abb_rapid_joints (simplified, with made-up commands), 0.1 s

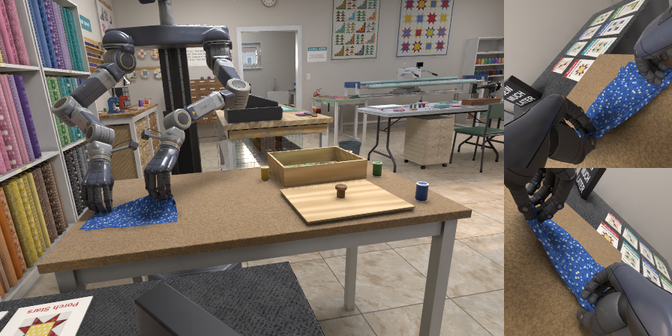R joints 44 52 -94 70 27 -42 44, 599 -195 16, 5 0 -100, 100 7 5, 15, tips 15 33 124, 21 62 125, 4 63 125, -13 63 121, -28 64 109. L joints 5 60 -82 48 42 -38 29, 645 -34 53, 6 -3 -100, -90 44 -7, 0, tips 16 -42 122, 21 -57 124, 4 -59 125, -13 -54 122, -28 -57 109. Torso joints 651. Base. Camera 1502 119 360, -95 14 -28, 16 99 -5
T_ROB_R: MoveAbsJ [44.0,51.8,-94.3,70.2,26.6,-41.8,44.1], v10, fine, tool0;
T_ROB_R: g_MoveTo 14.6;
T_ROB_R: Set_thumb [15.2,32.8,124.3];
T_ROB_R: Set_index [21.1,62.2,125.2];
T_ROB_R: Set_middle [4.0,62.5,125.1];
T_ROB_R: Set_ring [-12.7,62.6,121.4];
T_ROB_R: Set_little [-27.5,64.3,109.5];
T_ROB_L: MoveAbsJ [4.9,59.8,-81.5,47.5,42.3,-37.8,29.4], v10, fine, tool0;
T_ROB_L: g_MoveTo 0.3;
T_ROB_L: Set_thumb [15.6,-42.3,122.2];
T_ROB_L: Set_index [20.6,-56.6,124.3];
T_ROB_L: Set_middle [4.3,-58.5,124.5];
T_ROB_L: Set_ring [-12.7,-54.2,121.5];
T_ROB_L: Set_little [-27.8,-56.7,109.3];
Set_torso [650.8];
Set_base [0.0,0.0,0.0];

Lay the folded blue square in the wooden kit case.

T_ROB_R: MoveAbsJ [44.2,52.2,-94.0,71.2,27.0,-42.7,43.9], v40, fine, tool0;
T_ROB_R: g_MoveTo 25.6;
T_ROB_R: Set_thumb [15.2,25.7,124.3];
T_ROB_R: Set_index [21.1,66.2,125.2];
T_ROB_R: Set_middle [4.0,66.5,125.1];
T_ROB_R: Set_ring [-12.7,66.6,121.4];
T_ROB_R: Set_little [-27.5,69.3,109.5];
T_ROB_L: MoveAbsJ [5.1,60.1,-81.4,48.1,42.4,-38.3,29.3], v30, fine, tool0;
T_ROB_L: g_MoveTo 0.0;
T_ROB_L: Set_thumb [15.7,-45.5,121.1];
T_ROB_L: Set_index [20.4,-54.6,123.7];
T_ROB_L: Set_middle [4.3,-57.9,124.2];
T_ROB_L: Set_ring [-12.7,-54.6,121.5];
T_ROB_L: Set_little [-27.7,-56.7,109.3];
Set_base [0.0,0.2,0.0];
